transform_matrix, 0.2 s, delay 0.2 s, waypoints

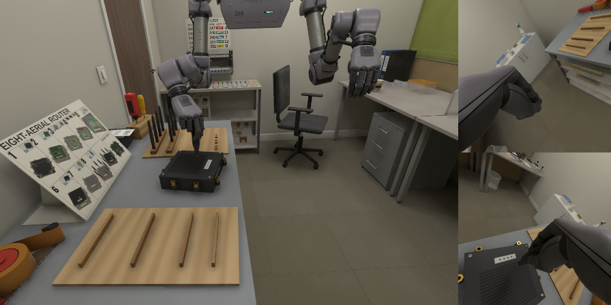R 480 -219 1039, 2 1 -100, 79 62 2, 5, tips 15 38 124, 21 57 125, 5 58 125, -12 42 56, -28 39 51. L 468 281 1167, 1 0 -100, -97 25 -1, 0, tips 14 -39 124, 21 -48 125, 5 -49 125, -11 -51 122, -29 -52 109. Base. Camera 1220 -70 1366, -88 -4 -47, -3 100 -3
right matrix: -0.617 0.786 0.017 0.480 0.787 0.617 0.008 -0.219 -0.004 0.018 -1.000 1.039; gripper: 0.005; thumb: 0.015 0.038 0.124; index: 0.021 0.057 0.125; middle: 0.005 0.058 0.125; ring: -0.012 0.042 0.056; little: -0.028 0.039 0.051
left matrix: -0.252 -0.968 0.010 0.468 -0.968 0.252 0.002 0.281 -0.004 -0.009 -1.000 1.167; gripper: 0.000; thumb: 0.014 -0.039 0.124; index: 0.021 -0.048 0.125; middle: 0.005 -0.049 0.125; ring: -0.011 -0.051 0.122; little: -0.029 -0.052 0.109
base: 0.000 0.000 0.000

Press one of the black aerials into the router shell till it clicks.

right matrix: -0.974 0.224 0.007 0.534 0.224 0.974 0.038 -0.157 0.002 0.039 -0.999 1.018; gripper: 0.000; thumb: 0.020 0.071 0.106; index: 0.020 0.040 0.118; middle: 0.005 0.041 0.116; ring: -0.011 0.041 0.057; little: -0.027 0.039 0.051
left matrix: -0.256 -0.967 0.014 0.468 -0.967 0.256 0.000 0.280 -0.003 -0.013 -1.000 1.167; thumb: 0.015 -0.042 0.123; index: 0.020 -0.051 0.125; middle: 0.005 -0.049 0.124; ring: -0.012 -0.051 0.122
